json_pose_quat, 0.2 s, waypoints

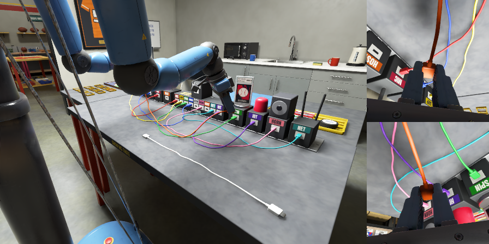R 518 -213 138, 34 -26 -90, 60 80 0, 19. L 513 341 138, 25 33 -91, -78 62 1, 19. Base. Camera -102 -586 377, 65 66 -39, 71 -71 -1
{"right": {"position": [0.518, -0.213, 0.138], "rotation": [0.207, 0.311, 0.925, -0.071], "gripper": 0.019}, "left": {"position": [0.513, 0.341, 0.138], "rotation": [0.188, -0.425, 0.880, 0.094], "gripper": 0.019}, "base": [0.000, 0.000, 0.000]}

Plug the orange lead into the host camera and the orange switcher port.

{"right": {"position": [0.533, -0.179, 0.135], "rotation": [0.208, 0.258, 0.942, -0.057], "gripper": 0.000}, "left": {"position": [0.528, 0.337, 0.134], "rotation": [0.195, -0.355, 0.911, 0.079], "gripper": 0.000}}
